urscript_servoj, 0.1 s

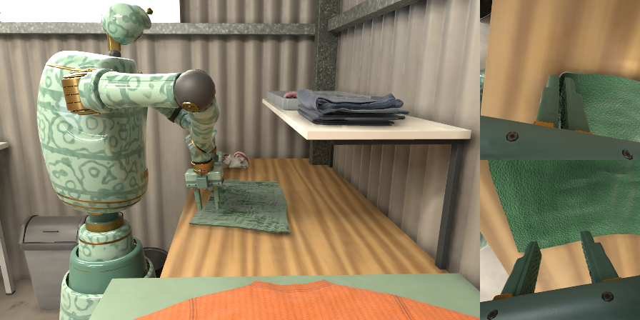R joints 104 27 -129 123 -133 63 5, 371 -108 823, 10 8 -99, 99 -14 9, 46. L joints 47 62 -71 123 82 -115 8, 355 336 787, 5 30 -95, 100 -2 4, 5. Torso joints 304. Base. Camera 441 -1188 1229, 3 97 -23, 100 -3 0
servoj([1.8204, 0.4733, -2.2505, 2.1549, -2.3168, 1.1031, 0.0873]) # right
rq_move(149) # right
servoj([0.8162, 1.0842, -1.2441, 2.1533, 1.4391, -2.0045, 0.1435]) # left
rq_move(244) # left
set_torso([0.304])
set_base([0.000, 0.000, 0.0000])

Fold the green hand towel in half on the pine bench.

servoj([1.7605, 0.4099, -2.2483, 2.2047, -2.4079, 1.1842, 0.2275]) # right
servoj([0.8163, 1.0845, -1.2438, 2.1528, 1.4402, -2.0042, 0.1455]) # left
rq_move(255) # left
set_base([0.000, 0.000, 0.0001])
